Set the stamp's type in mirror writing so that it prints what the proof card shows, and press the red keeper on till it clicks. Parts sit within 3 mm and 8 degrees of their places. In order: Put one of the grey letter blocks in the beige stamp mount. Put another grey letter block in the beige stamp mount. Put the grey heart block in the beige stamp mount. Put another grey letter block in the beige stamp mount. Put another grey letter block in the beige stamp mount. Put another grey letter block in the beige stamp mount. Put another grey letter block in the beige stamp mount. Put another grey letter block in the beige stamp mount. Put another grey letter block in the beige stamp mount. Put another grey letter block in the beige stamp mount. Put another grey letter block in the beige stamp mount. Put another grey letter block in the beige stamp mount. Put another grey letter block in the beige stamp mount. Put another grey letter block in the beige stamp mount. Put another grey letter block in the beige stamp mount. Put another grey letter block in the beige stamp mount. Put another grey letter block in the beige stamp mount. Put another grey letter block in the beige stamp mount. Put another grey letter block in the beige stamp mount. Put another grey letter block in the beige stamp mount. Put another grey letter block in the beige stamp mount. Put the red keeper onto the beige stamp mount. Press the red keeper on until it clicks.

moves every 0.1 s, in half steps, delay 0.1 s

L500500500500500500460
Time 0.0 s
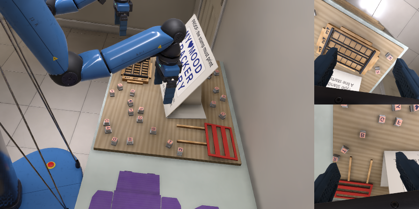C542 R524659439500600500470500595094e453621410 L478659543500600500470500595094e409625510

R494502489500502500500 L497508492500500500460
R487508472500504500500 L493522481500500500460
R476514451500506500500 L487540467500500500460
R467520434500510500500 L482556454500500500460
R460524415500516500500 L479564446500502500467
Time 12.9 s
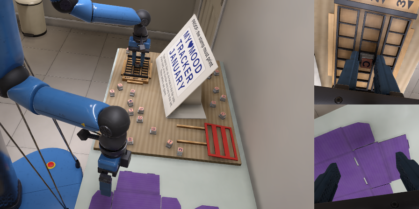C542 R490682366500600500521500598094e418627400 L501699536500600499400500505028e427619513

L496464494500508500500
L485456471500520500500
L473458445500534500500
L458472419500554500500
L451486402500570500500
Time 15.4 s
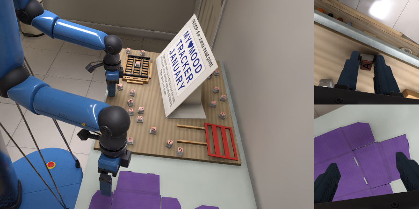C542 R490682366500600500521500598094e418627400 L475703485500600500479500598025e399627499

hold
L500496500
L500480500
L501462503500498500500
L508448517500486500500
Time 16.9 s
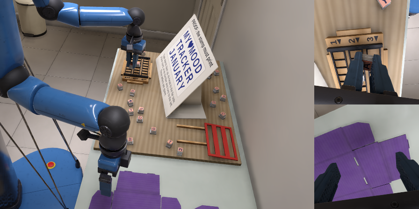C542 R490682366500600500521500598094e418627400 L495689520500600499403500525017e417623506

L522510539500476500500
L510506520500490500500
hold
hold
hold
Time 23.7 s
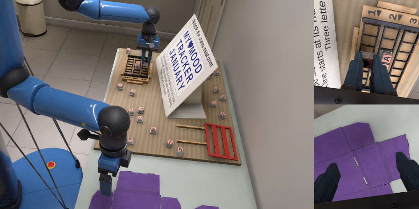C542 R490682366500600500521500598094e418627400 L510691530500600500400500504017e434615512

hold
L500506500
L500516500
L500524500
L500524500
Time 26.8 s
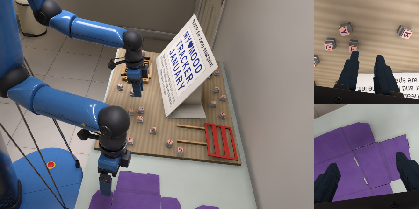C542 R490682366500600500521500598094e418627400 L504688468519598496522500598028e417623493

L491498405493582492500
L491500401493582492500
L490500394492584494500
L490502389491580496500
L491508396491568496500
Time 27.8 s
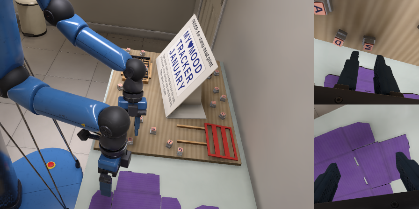C542 R490682366500600500521500598094e418627400 L500694419502594467600500507028e433613476

hold
hold
L500520500
L503538499
L503532499
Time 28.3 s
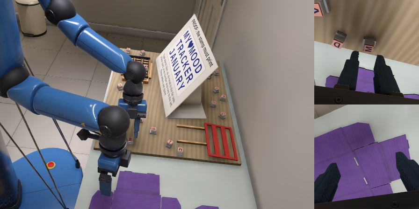C542 R490682366500600500521500598094e418627400 L500697419502594466600500506028e434612476

L502520501501500498472
hold
L497502501500500500500
hold
L499500502
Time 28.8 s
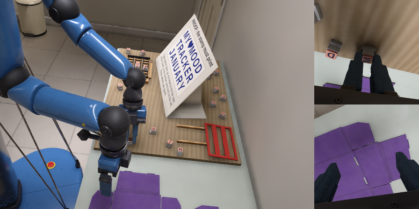C542 R490682366500600500521500598094e418627400 L500702419502594466600500506017e437610474

hold
L500496500
L500478500
L500458504500498500500
L503444526500484500500
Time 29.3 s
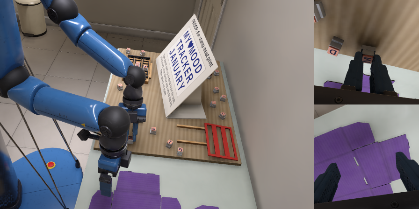C542 R490682366500600500521500598094e418627400 L500698419502594466600500507017e436611475

L503442554500466500500
L505460588500446500500
L510480615499428502500
L510494620499420502500
L510500615500416500500
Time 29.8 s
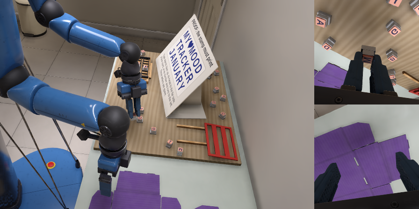C542 R490682366500600500521500598094e418627400 L502688441517594470586500551017e420621487

L511502609503412499500
L511500604502412501500
L511500600500414500500
L510500597501414498500
L508500596503412499500
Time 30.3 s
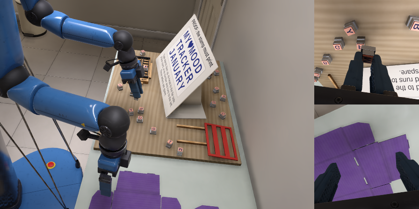C542 R490682366500600500521500598094e418627400 L505688470533594492521501598017e409625495

L510500597502412501500
L509502599500414500500
L509500599500414500500
L510500602502414501500
L510500606502414501500
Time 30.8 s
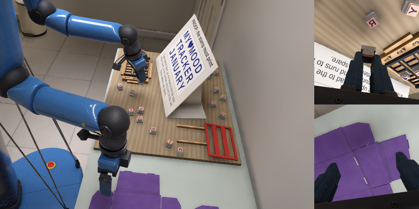C542 R490682366500600500521500598094e418627400 L507688497528594519442501582017e411625497

L511498613500414500500
L510500617500418500500
L510502611502430501500
L509504599502444501500
L507506576500460500500
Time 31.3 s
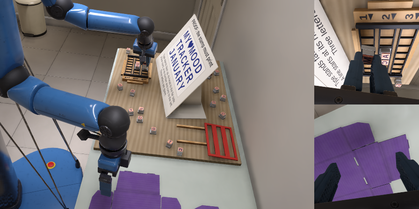C542 R490682366500600500521500598094e418627400 L510688527507594533402500520017e425620502

L503510550500476500500
L502506525502488501500
hold
L500498500501500498500
hold
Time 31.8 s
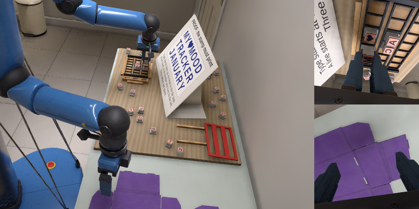C542 R490682366500600500521500598094e418627400 L510690537501594534400499504017e433617507

hold
L500512500
L499524502
L499524502500502500500
L500520500
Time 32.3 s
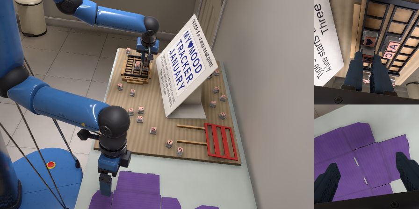C542 R490682366500600500521500598094e418627400 L510693537501594534400500504017e433616507

L500518500
L500514500
L500508500
hold
hold
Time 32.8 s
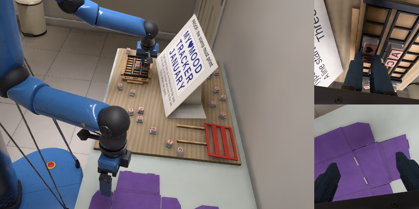C542 R490682366500600500521500598094e418627400 L510697537502594534400500505017e435616507

L498500499499500502511
hold
hold
hold
L500496500
L501480498501502498500
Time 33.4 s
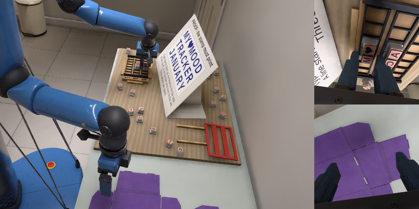C542 R490682366500600500521500598094e418627400 L510697537501594534400499505028e435615507

L497464492501506498500
L487462465500520500500
L479466435500536500500
L472478408500554500500
L468490393500570500500
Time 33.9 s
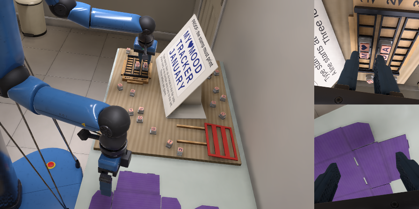C542 R490682366500600500521500598094e418627400 L508689530507594534402500520028e425620504

L467498392499578502500
L469502397499580502500
L472502403500580500500
L472502408500580500500
L473502410500582500500
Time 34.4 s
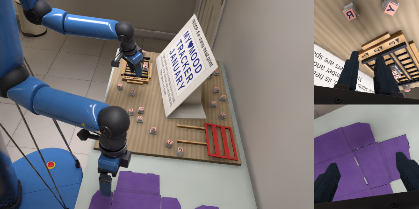C542 R490682366500600500521500598094e418627400 L500688501527594521439499579028e405626499

L473500410498582499500
L475500411497582501500
L475502411499580502500
L473500410500580500500
L473500410498580499500
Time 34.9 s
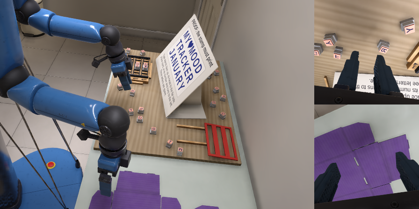C542 R490682366500600500521500598094e418627400 L493688477534594497512499599028e396627499

L473500406497582501500
L470500402499582502500
L469502397500580500500
L468504393498576499500
L471512401499564502500
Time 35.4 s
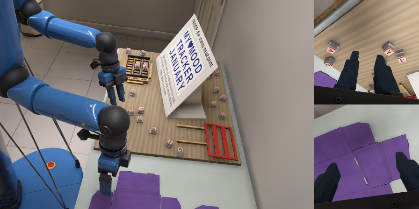C542 R490682366500600500521500598094e418627400 L485688450522594474578499563028e399627497

L475520416499550502500
L482526443497536501500
L490530469497522501500
L495520487500510500500
hold
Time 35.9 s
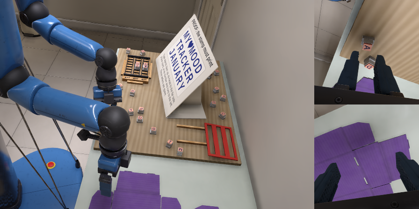C542 R490682366500600500521500598094e418627400 L479694431508594467597500524028e406626491

hold
hold
L503518499
L503536499
L501532498
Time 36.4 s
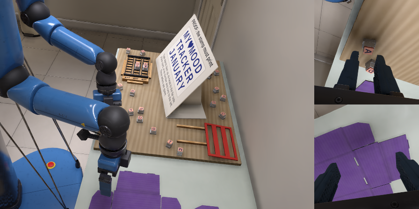C542 R490682366500600500521500598094e418627400 L479698430508594467597500523028e407625490

L500520500500500500472
L500510500
hold
hold
hold
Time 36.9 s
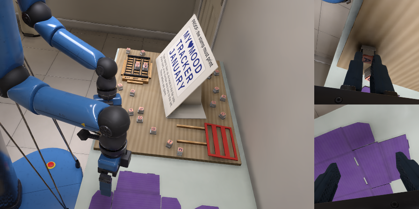C542 R490682366500600500521500598094e418627400 L479702430508594467597500523017e409625489

hold
L500496500
L499478502
L500458504
L503444526500502500500
L506442554499504502500
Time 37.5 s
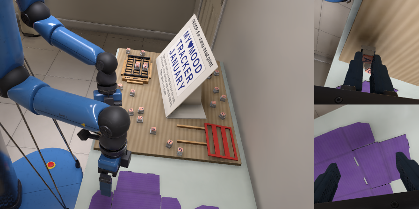C542 R490682366500600500521500598094e418627400 L479695431508594467597500523017e407625490

L511460589499506502500
L514482617500508500500
L517494629500510500500
L516500631502512501500
L517500629502514501500
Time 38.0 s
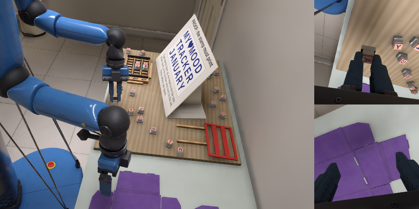C542 R490682366500600500521500598094e418627400 L483688460505594466599500515017e402627497

L516500631503514499500
L516502631503512499500
L516502631500512500500
L518500632500512500500
L517502629502512501500
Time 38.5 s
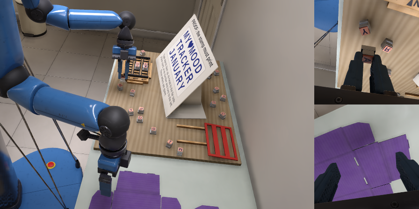C542 R490682366500600500521500598094e418627400 L487688496501594465600500503017e407626503

L516504618502510501500
L513504601502506501500
L510508578503504499500
L506512554503504499500
L503508528
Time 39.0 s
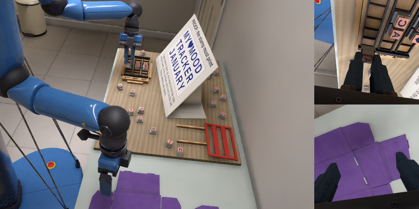C542 R490682366500600500521500598094e418627400 L491689523499594465600500496017e418623512

hold
hold
hold
L499512497
L497522496
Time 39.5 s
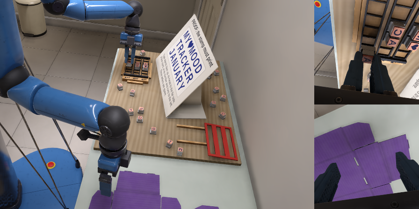C542 R490682366500600500521500598094e418627400 L491690525499594466600500496017e419622513

L499524497
L498522499
L500518500
L500514500
L500510500
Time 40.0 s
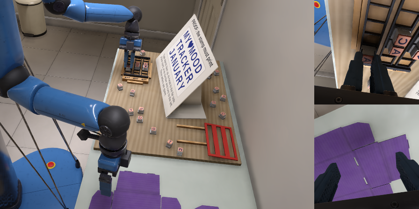C542 R490682366500600500521500598094e418627400 L490696524498594466600500496017e420621514

hold
hold
R500498500
L500498500500500500511
hold
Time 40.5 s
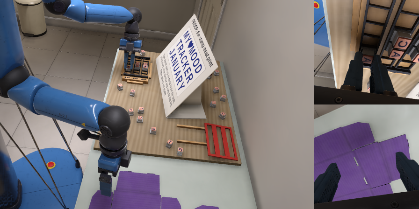C542 R490682366500600500521500598094e418627400 L491697524499594466600500496017e420621514

hold
hold
hold
hold
L500496500
L499478497503504499500
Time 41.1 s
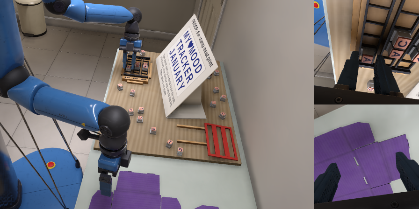C542 R490681366500600500521500598094e418627400 L491697524499594466600500496028e420621514

L496462489504512500500
L488460464512534499500
L481468436520556496500
L478482424523570493500
L477496421523578489500
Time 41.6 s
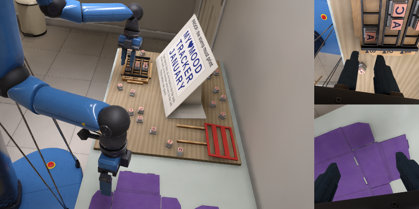C542 R490681366500600500521500598094e418627400 L488689517493597476596500471028e416623508

L476512423520578485500
L478524428517572483500
L485534451511556485500
L492538474507536490500
L496526489503516495500
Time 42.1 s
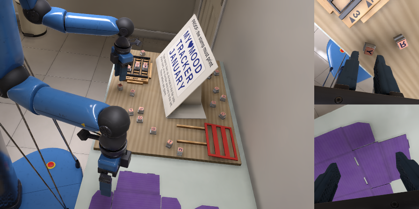C542 R490681366500600500521500598094e418627400 L483693497498600499556500417028e405626500

hold
hold
L500500500
L499504502
L501520503
